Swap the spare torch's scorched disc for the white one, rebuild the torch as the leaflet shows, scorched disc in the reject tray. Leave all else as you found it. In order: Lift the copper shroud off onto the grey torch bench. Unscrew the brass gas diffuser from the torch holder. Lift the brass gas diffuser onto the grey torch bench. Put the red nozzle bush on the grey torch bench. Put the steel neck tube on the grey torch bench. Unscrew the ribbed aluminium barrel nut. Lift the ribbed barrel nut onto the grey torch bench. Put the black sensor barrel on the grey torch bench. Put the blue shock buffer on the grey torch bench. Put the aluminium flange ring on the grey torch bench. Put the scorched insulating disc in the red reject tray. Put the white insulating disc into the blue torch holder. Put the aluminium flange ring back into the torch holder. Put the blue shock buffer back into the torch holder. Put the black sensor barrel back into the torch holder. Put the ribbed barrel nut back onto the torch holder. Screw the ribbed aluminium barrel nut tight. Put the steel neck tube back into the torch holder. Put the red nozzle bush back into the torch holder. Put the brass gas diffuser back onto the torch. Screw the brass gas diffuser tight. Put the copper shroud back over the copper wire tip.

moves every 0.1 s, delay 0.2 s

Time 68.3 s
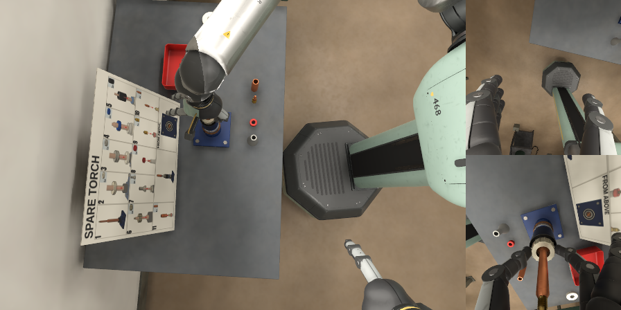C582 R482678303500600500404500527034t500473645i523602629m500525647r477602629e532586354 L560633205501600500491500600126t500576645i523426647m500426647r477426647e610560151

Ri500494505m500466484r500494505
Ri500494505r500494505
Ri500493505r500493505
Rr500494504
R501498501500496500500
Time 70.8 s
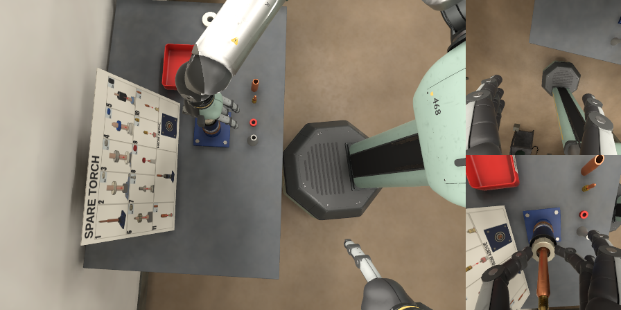C582 R482678303500600500599500513031t500475645i523578645m500523646r477578645e534577350 L560633205501600500491500600126t500576645i523426647m500426647r477426647e610559151

R502499501500445500500e499501497
R502499501500445500500
R501498501499446499500e499502498
R501499501500446499500e498506499
R501499501500447500500e499503499
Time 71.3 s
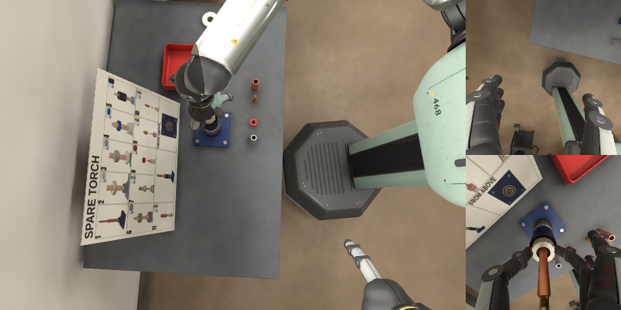C582 R482678303500600500538500592031t500475645i523578645m500523646r477578645e534577350 L560633205501600500491500600126t500576645i523426647m500426647r477426647e610559151

R501498501499445500500t500518494m500474490e500499498
R501498501499445500500t500506499m500491498
R501499501500448500500t500499500m500500501
R501499501500468500500m500501500
R501499501500493500500t500499499
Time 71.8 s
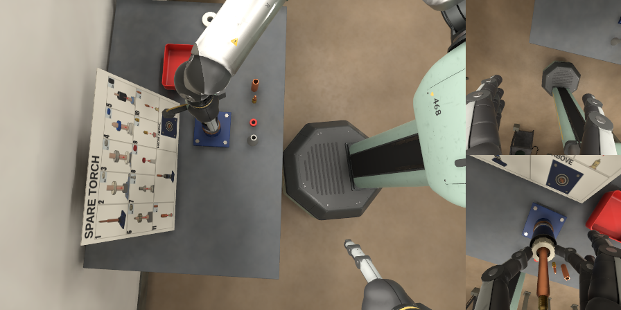C582 R482677303500600500441500581033t500474645i523578645m500524646r477578645e535575348 L560633205501600500491500600126t500576645i523426647m500426647r477426647e610559151

R501500501500521500500m500500499
R501500502500544500500t500498499m500502499
R501499502500553500500t500497500m500503499
R502499501500554500500t500497500
R502499501500554501500m500501500
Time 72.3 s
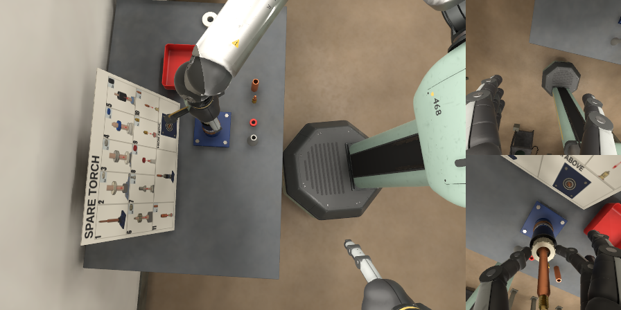C582 R482677303500600500464500593038t500471644i523578645m500527646r477578645e534578350 L560633205501600500491500600126t500576645i523426647m500426647r477426647e610559151

R501499501501555501500i500511494m500501501r500511494
R502500500501555500500i500514492r500514492e497510500
R502500500500555500500i500518489r500518490e498505499
R501499500500554500500i500514491r500514491e500499498
R501499500500555500500i500511492r500511492
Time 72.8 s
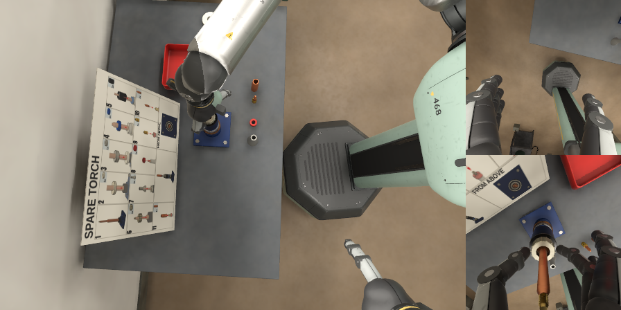C582 R483677303500600500562500579043t500469644i523588639m500529647r477588639e532584353 L560633205501600500491500600126t500576645i523426647m500426647r477426647e610559151

R501499500501553501500i500507495e499502497
R501500501501554500500e500499497
R501499501500554500500e500499497
R501499500500554501500r500501499e499502498
R501499500500554501500r500501499e499501498
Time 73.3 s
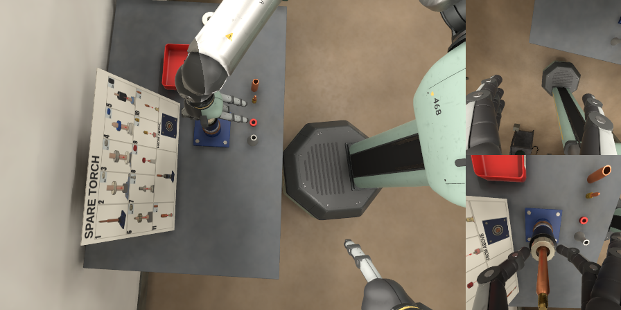C582 R483677303500600500599500486043t500469644i523602629m500529647r477601630e532583353 L560633205501600500491500600126t500576645i523426647m500426647r477426647e610559151

R501499501500553500500e499500497
R501499501500554500500r500502498e499501497
R501499501500555500500e500500498
R501499501500555500500
R501499501501554500500e499501496
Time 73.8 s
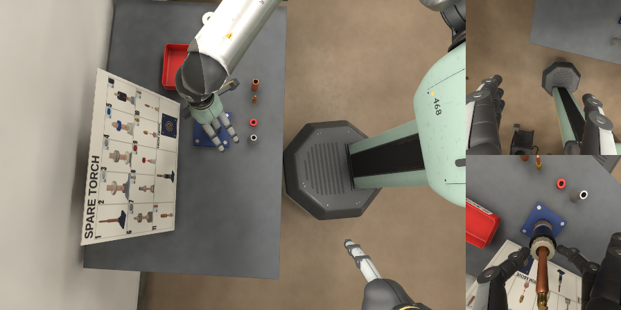C582 R482677302500600500539500408043t500469644i523602629m500529647r477601631e533583353 L560633205501600500491500600126t500576645i523426647m500426647r477426647e610559151

R501500501501554500500e500499497
R500499501501555501500e500499497
R501499501500554501500t500500501e499502499
R501499501500554501500e499502499
R501500501500554500500e499501497
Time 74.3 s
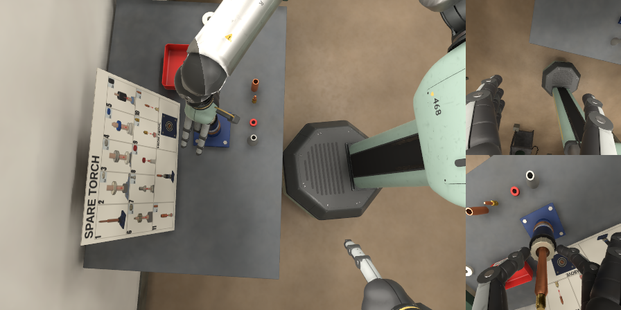C582 R482677303500600501440500420043t500469644i523602629m500529647r477601631e532584352 L560633205501600500491500600126t500576645i523426647m500426647r477426647e610559151

R501499501500553500500t500501500m500498500r500502498e500500498
R501498501500555501500t500505500m500495500
R501499501500551501500m500495500
R501500502500531500500t500505500m500495500r500502498
Rt500502500m500499500
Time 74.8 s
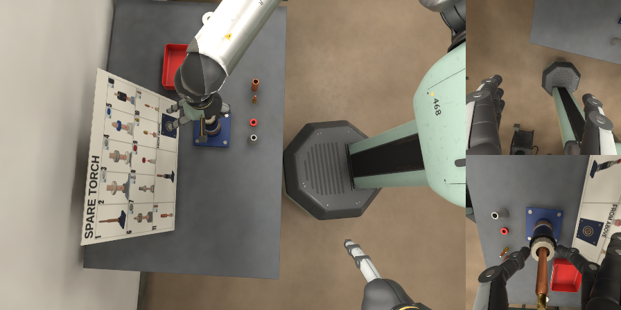C582 R482677302500600500400500509039t500471645i523602629m500527647r477601631e532586354 L560633205501600500491500600126t500576645i523426647m500426647r477426647e610559151

R501499501500501500500t500509497i500499501m500487496r500501499
Rt500518494i500496503m500475490r500498502
Rt500524490i500493506m500466484r500495504
Rt500523491m500467485r500493505
R501499501500496500500t500522492i500494505m500469487r500493505
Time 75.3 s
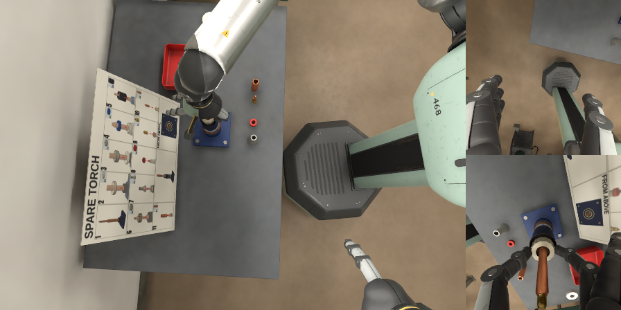C582 R482677303500600500404500527032t500473645i523600632m500523646r477599633e532587354 L560633205501600500491500600126t500576645i523426647m500426647r477426647e610559151

R501499500500477500500t500519494i500494505m500473490r500493505e501493495
R501499500500457500500t500516495i500494505m500476491r500493504
R501499500499448500500t500515496m500478493r500493504
R501499500499446499500t500514496i500497502m500480493r500494503e503488494
R501499500500445499500t500513497m500481494r500494503
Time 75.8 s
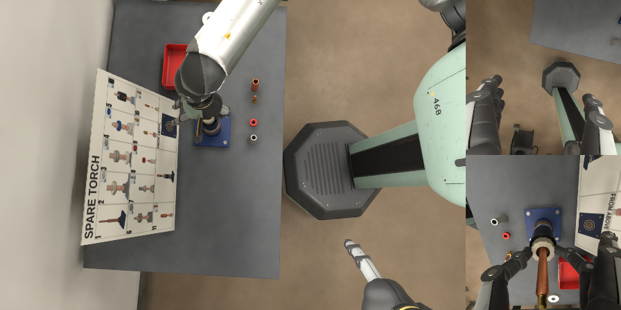C582 R482677303500600501401500484032t500474644i523591638m500523646r477588640e532583353 L560633205501600500491500600126t500576645i523426647m500426647r477426647e610559151

R501499500500446500500m500482494r500494503
R501499501499446500500t500512497i500501499m500483495r500494503
R501499501499445500500e501495496
R502499501500445500500m500484495e499501498
R501499500500446500500
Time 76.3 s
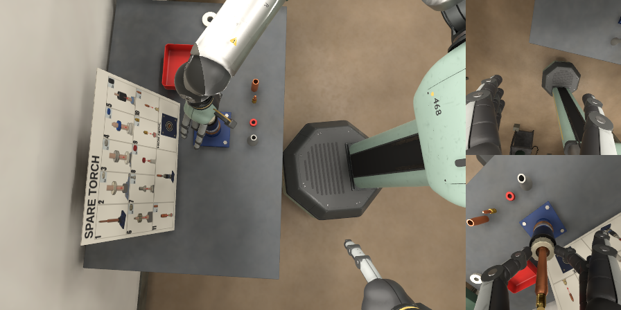C582 R482677302500600500465500406033t500473645i523586642m500523646r477580644e534578350 L560633205501600500491500600126t500576645i523426647m500426647r477426647e610559151

R501500500500446499500e500500497
R502499501500445499500e499503499
R501499501499446500500
R501500501499446500500m500484495e500500499
R502499501500446500500e498505499
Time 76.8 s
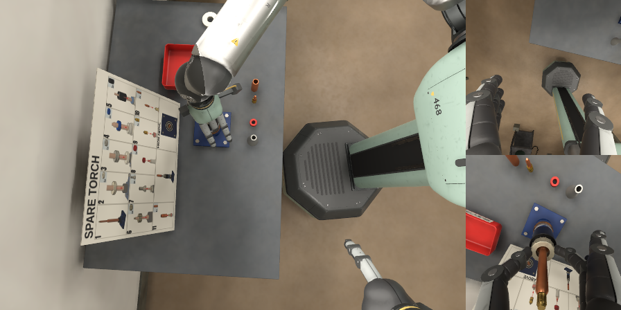C582 R483677303500600500562500422033t500473645i523584643m500523646r477578645e534577350 L560633205501600500491500600126t500576645i523426647m500426647r477426647e610559151

R501499501500446500500
R501499501500446499500e499502498
R501499501500445500500
R501500501499445500500e499502499
R501499501499446500500e499503499
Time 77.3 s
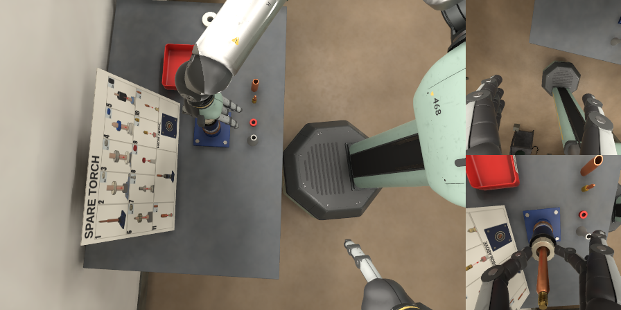C582 R483677303500600500599500513033t500474645i523584643m500524646r477578645e534577350 L560633205501600500491500600126t500576645i523426647m500426647r477426647e610559151

R501499501500445499500e499502497
R501499501500446500500e499501497
R501499501499447500500e499502499
R501499501499446500500e499501498
R501500501500445500500e499501497
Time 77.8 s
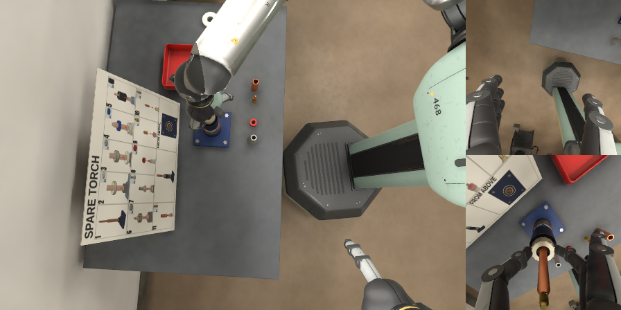C582 R482677303500600500539500592033t500474645i523584643m500524646r477578645e534577350 L560633205501600500491500600126t500576645i523426647m500426647r477426647e610559151

R501499501500446500500t500508498i500504498m500488497
R501499501500446500500t500503499i500501499m500496499
R501500501500449500500t500499500i500499500m500501500
R501500501500469500500i500499501
R501500501500493500500t500499500i500497502
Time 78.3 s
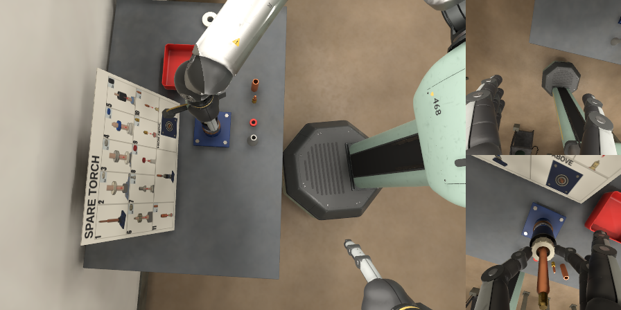C582 R482677303500600500441500581034t500473645i523585642m500525647r477578645e535574348 L560633205501600500491500600126t500576645i523426647m500426647r477426647e610559151

R501499501499521500500t500499500m500501500
R501499501499543500500t500497500i500503498m500503500r500504498
R501500501500554500500t500496500m500504500
R501499501501554500500t500497500m500504500r500504498
R502499501501554500500t500499500i500507495m500502500r500509495
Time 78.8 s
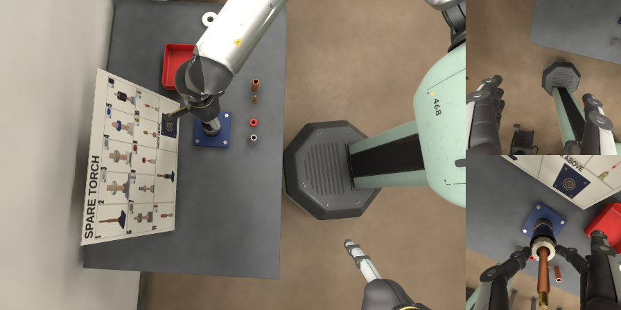C582 R482677303500600500463500593039t500471645i523584643m500528647r477580644e534577350 L560633205501600500491500600126t500576645i523426647m500426647r477426647e610559151

R502499501500554500500i500511492r500513492
R501499501500555501500i500511492m500499500r500513491
R501500501501555501500i500510492r500512491e498507500
R502500501501554500500i500507494r500509494e499502498
R502499500500555500500e499500497
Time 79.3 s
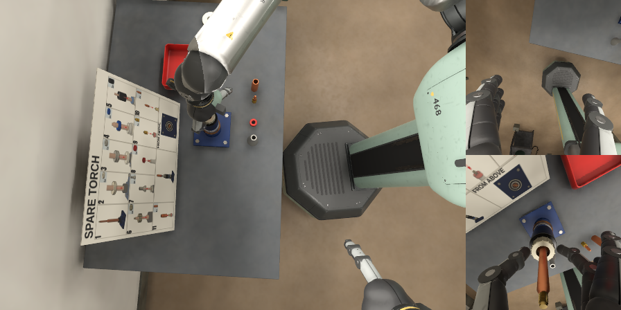C582 R483677303500600500562500579044t500469645i523597634m500530647r477593636e533583353 L560633205501600500491500600126t500576645i523426647m500426647r477426647e610559151

R501499500500554501500r500504497e499502498
R501499500500553501500e499501497
R501499500500554500500e500499497
R501499500500555500500e499501497
R501499501501555500500e499502497
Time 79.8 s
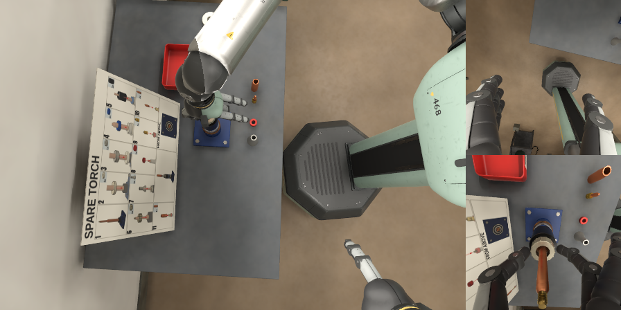C582 R483677303500600500599500487043t500469645i523602630m500529647r477602630e533583353 L560633205501600500491500600126t500576645i523426647m500426647r477426647e610559151

R501499501500554500500e499503499
R501499500500554501500e500499498
R501500501501555500500e499501496
R500499501500554500500e499501497
R500500501500555500500e499503499
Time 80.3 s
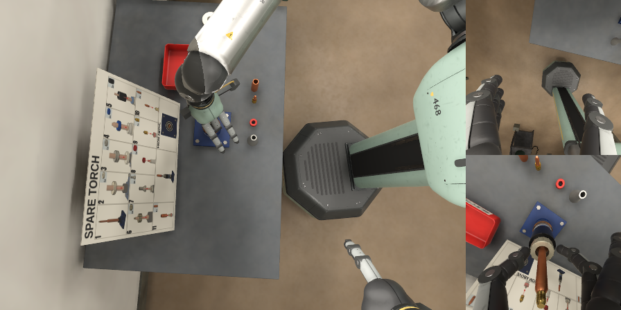C582 R483677302500600500539500408043t500469645i523602629m500529647r477602629e532583352 L560633205501600500491500600126t500576645i523426647m500426647r477426647e610559151

R501499501500553501500e499501498
R501499501501554501500e500499497
R501499501500554500500e499501497
R501499501500555500500e499501497
R501500501500553500500e499503499
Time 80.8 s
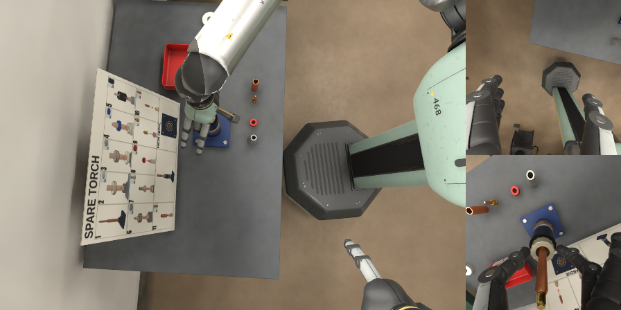C582 R482677302500600500441500420043t500469645i523602629m500529647r477602629e532583352 L560633205501600500491500600126t500576645i523426647m500426647r477426647e610559151

R501499501500555501500t500502500m500498500
R501499502501554501500t500505500m500494500e499504500
R501499502500550500500t500505500
R501499501500531500500t500505500m500494500
R501500501500512500500t500501499m500498499
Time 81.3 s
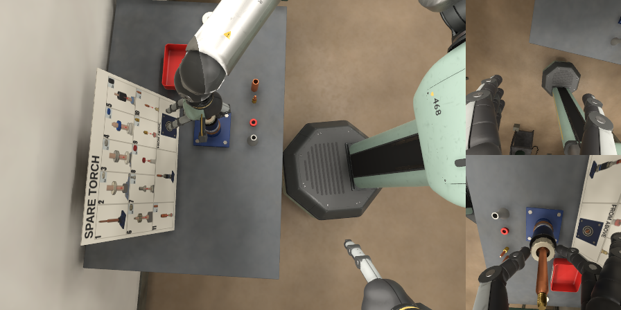C582 R482677303500600501400500508038t500471645i523602629m500526647r477602629e532585353 L560633205501600500491500600126t500576645i523426647m500426647r477426647e610559151

Rt500505499i500498501m500492498r500498501
Rt500509497i500494505m500486495r500494505
Rt500511497i500494505m500483494r500494505
Ri500494505r500494505
R501499501500496500500t500511497i500494505m500483495r500494505
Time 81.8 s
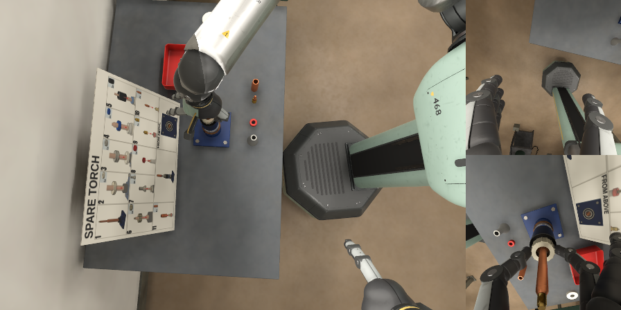C582 R482677303500600500404500527034t500473645i523599632m500524646r477599632e532586353 L560633205501600500491500600126t500576645i523426647m500426647r477426647e610559151

R501499501500477500500i500493505r500493505e501492494
R501499500500456500500i500493504m500484495r500493504
R501499500499448500500i500493504r500493504
R501499500499445500500i500493504r500493504e503488494
R501499501500445500500i500493504r500493504
